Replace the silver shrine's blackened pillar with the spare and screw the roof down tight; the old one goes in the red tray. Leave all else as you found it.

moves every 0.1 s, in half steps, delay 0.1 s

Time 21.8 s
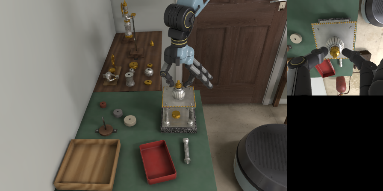C538 R523651452500600500596499472035t500470676i530625657m500528678r470625657e603540524

R500498500501596501500
R501500499500596500500
R500498500499590501500
R499498501500558500500
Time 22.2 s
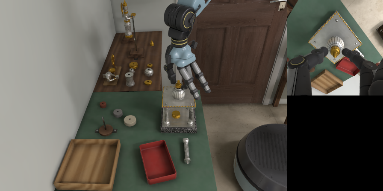C538 R523651451500600500555500417035t500470676i530625657m500528678r470625657e607535516

R500498500500522500500
hold
hold
hold
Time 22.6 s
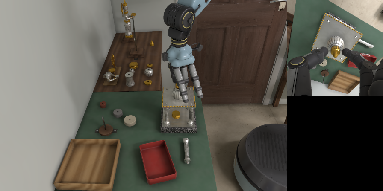C538 R523651452500600500532500405035t500470676i530625657m500528678r470625657e608533513

hold
R500500500500498500500t500504500m500496500
R500500500500494500500t500508500m500492500
R500500500500486500500m500489500
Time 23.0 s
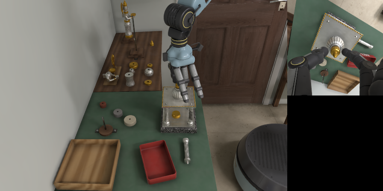C538 R523651452500600500533500406032t500471676i530625657m500526678r470625657e608533513

R501500501500472500500t500506500m500494500
R501500501500446500500t500501499m500498499
R500500503500420500500t500505498i500499501m500493497r500498502
R499500501500406500500t500508497i500495504m500487495r500493506
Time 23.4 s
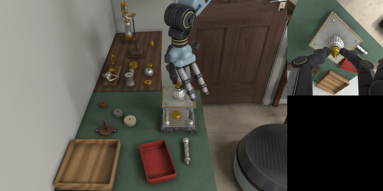C538 R523651452500600500558500419023t500476676i530625657m500522679r470625657e607534515

R501500501500402500500t500511497i500492507m500484494
R501500501500402500500t500510497i500492506m500484494r500492506
R501500501500402500500i500492506r500492506
R501500501500404500500i500492506r500492506
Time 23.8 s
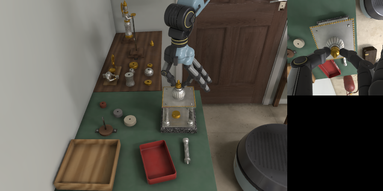C538 R523651452500600500597500475020t500477676i530616664m500520678r470617663e604540523

R501502501501404499500i500492505r500492505
R501502501501404499500i500492505r500492505
R501502501500404500500i500492505r500492505
R501502501500406500500i500492505r500492505
